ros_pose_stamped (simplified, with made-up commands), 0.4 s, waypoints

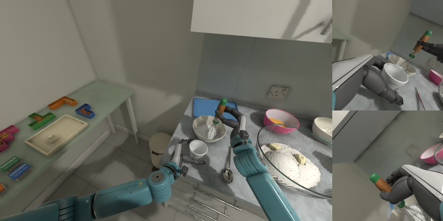R 574 -124 193, 69 72 -1, 72 -69 3, 22, tips 17 33 123, 21 70 126, 5 70 126. L 452 -48 55, 45 -82 -36, -88 -47 -2, 90, tips 15 6 125, 21 -100 126, 4 -99 126. Base. Head 12 41. Camera 121 16 558, 74 15 -66, 20 -98 0
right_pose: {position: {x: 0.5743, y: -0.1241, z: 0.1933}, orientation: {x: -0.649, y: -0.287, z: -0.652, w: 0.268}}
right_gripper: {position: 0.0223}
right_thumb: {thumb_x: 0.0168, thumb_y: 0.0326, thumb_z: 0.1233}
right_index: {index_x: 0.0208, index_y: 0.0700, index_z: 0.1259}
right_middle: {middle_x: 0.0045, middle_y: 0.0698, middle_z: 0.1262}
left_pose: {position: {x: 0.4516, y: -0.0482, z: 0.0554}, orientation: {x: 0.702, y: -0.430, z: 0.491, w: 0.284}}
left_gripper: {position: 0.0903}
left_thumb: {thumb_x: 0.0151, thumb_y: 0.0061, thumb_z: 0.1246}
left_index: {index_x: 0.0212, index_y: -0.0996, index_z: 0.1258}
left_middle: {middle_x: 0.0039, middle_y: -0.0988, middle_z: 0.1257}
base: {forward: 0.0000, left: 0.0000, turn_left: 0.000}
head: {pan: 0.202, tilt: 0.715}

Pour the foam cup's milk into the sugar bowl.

right_pose: {position: {x: 0.6002, y: -0.0834, z: 0.1937}, orientation: {x: -0.648, y: -0.287, z: -0.653, w: 0.267}}
right_gripper: {position: 0.0077}
right_thumb: {thumb_x: 0.0196, thumb_y: 0.0586, thumb_z: 0.1123}
right_index: {index_x: 0.0204, index_y: 0.0529, index_z: 0.1214}
right_middle: {middle_x: 0.0040, middle_y: 0.0598, middle_z: 0.1229}
left_pose: {position: {x: 0.4517, y: -0.0475, z: 0.0554}, orientation: {x: 0.703, y: -0.430, z: 0.491, w: 0.284}}
left_gripper: {position: 0.0902}
left_thumb: {thumb_x: 0.0152, thumb_y: 0.0061, thumb_z: 0.1247}
left_index: {index_x: 0.0211, index_y: -0.0996, index_z: 0.1258}
left_middle: {middle_x: 0.0038, middle_y: -0.0990, middle_z: 0.1257}
base: {forward: 0.0001, left: 0.0000, turn_left: 0.000}
